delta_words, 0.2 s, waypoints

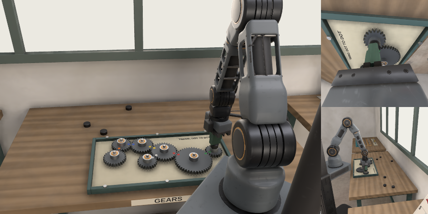R 214 637 845, 0 100 0, 38 0 -93, 0. Base. Camera 710, 1 51 86, 100 -2 0

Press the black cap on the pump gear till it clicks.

R right 3 up 8 away 2 tipaway 0 B500500500
